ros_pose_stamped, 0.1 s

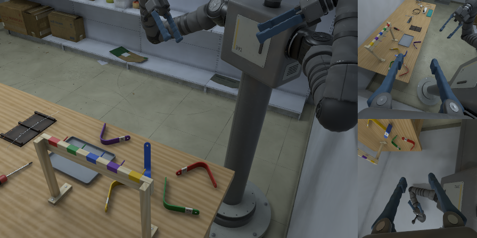R 343 -192 397, 4 80 -59, -90 -23 -37, 64. L 287 181 536, 53 -61 -59, -79 -61 -8, 81. Camera 1024 714 872, -50 -61 -61, -80 60 4
right_pose: {position: {x: 0.3432, y: -0.1923, z: 0.3973}, orientation: {x: -0.749, y: 0.485, z: 0.226, w: 0.390}}
right_gripper: {position: 0.0644}
left_pose: {position: {x: 0.2873, y: 0.1811, z: 0.5361}, orientation: {x: 0.794, y: -0.407, z: 0.419, w: 0.166}}
left_gripper: {position: 0.0805}

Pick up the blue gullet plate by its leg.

right_pose: {position: {x: 0.3882, y: -0.1697, z: 0.3589}, orientation: {x: -0.787, y: 0.452, z: 0.196, w: 0.371}}
right_gripper: {position: 0.0364}
left_pose: {position: {x: 0.3180, y: 0.1702, z: 0.5153}, orientation: {x: 0.822, y: -0.358, z: 0.406, w: 0.177}}
left_gripper: {position: 0.0455}
